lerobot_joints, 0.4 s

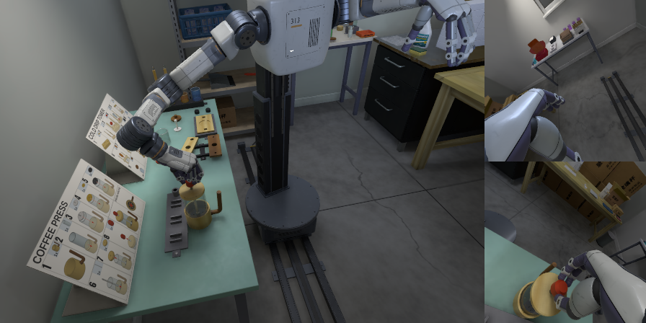R joints -19 59 34 82 97 -97 -88, 342 -562 198, 0 0 -100, 36 93 0, 20, tips 15 29 124, 24 65 125, 6 63 125, -10 40 64, -21 39 58. L joints 105 12 -74 80 66 -97 63, 610 -12 544, 0 0 -100, -100 0 0, 96, tips 15 12 123, 21 -106 124, 4 -106 125, -13 -107 122, -28 -104 102. Torso joints 778. Base. Camera 1015 -647 776, -72 29 -63, 43 90 -8
{"right_j1.pos": -18.8, "right_j2.pos": 59.2, "right_j3.pos": 33.6, "right_j4.pos": 82.4, "right_j5.pos": 96.7, "right_j6.pos": -96.7, "right_j7.pos": -88.1, "right_grip.pos": 21, "right_thumb_x.pos": 15.2, "right_thumb_y.pos": 28.8, "right_thumb_z.pos": 123.9, "right_index_x.pos": 24.1, "right_index_y.pos": 65.2, "right_index_z.pos": 125.0, "right_middle_x.pos": 6.4, "right_middle_y.pos": 62.6, "right_middle_z.pos": 124.7, "right_ring_x.pos": -9.6, "right_ring_y.pos": 40.4, "right_ring_z.pos": 64.0, "right_little_x.pos": -21.0, "right_little_y.pos": 39.2, "right_little_z.pos": 57.6, "left_j1.pos": 104.7, "left_j2.pos": 12.2, "left_j3.pos": -73.5, "left_j4.pos": 79.6, "left_j5.pos": 66.4, "left_j6.pos": -96.6, "left_j7.pos": 62.9, "left_grip.pos": 100, "left_thumb_x.pos": 15.1, "left_thumb_y.pos": 12.0, "left_thumb_z.pos": 123.1, "left_index_x.pos": 21.1, "left_index_y.pos": -105.7, "left_index_z.pos": 124.2, "left_middle_x.pos": 4.0, "left_middle_y.pos": -106.2, "left_middle_z.pos": 125.3, "left_ring_x.pos": -12.5, "left_ring_y.pos": -106.9, "left_ring_z.pos": 121.6, "left_little_x.pos": -28.1, "left_little_y.pos": -104.4, "left_little_z.pos": 102.2, "t1.pos": 777.7, "forward.pos": 0.0, "left.pos": 0.0, "turn_left.pos": 0.0}

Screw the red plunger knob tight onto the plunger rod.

{"right_j1.pos": -29.8, "right_j2.pos": 44.5, "right_j3.pos": 48.4, "right_j4.pos": 101.5, "right_j5.pos": 77.9, "right_j6.pos": -76.6, "right_j7.pos": -42.7, "right_grip.pos": 4, "right_thumb_x.pos": 18.2, "right_thumb_y.pos": 54.1, "right_thumb_z.pos": 114.8, "right_index_x.pos": 21.9, "right_index_y.pos": 52.2, "right_index_z.pos": 121.0, "right_middle_x.pos": 5.2, "right_middle_y.pos": 51.5, "right_middle_z.pos": 119.6, "right_ring_x.pos": -9.6, "right_ring_y.pos": 40.4, "right_ring_z.pos": 59.3, "right_little_x.pos": -20.8, "right_little_y.pos": 40.0, "right_little_z.pos": 54.0, "left_j1.pos": 104.6, "left_j2.pos": 11.9, "left_j3.pos": -73.7, "left_j4.pos": 79.2, "left_j5.pos": 66.3, "left_j6.pos": -96.5, "left_j7.pos": 62.8, "left_grip.pos": 100, "left_thumb_x.pos": 15.1, "left_thumb_y.pos": 12.0, "left_thumb_z.pos": 123.1, "left_index_x.pos": 21.1, "left_index_y.pos": -105.7, "left_index_z.pos": 124.2, "left_middle_x.pos": 4.0, "left_middle_y.pos": -106.2, "left_middle_z.pos": 125.3, "left_ring_x.pos": -12.5, "left_ring_y.pos": -106.9, "left_ring_z.pos": 121.6, "left_little_x.pos": -28.1, "left_little_y.pos": -104.4, "left_little_z.pos": 102.2, "t1.pos": 778.1, "forward.pos": -0.2, "left.pos": 0.0, "turn_left.pos": 0.0}
